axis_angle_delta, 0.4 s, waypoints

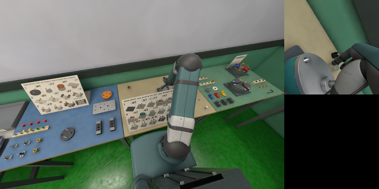R 615 -228 87, 3 -32 -95, 100 1 3, 64, tips 15 -7 124, 16 98 126, 6 45 62. Base. Camera 13 158 818, 59 -12 -80, -20 -98 0

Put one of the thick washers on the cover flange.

position: 0.0 0.0 0.7; rotation: 0.26 0.96 -0.14 0.3; gripper: 6.7; thumb: 0.1 -0.3 -0.1; index: 0.0 0.5 -0.2; middle: 0.0 -0.1 0.9
base: 0.0 0.0 0.0
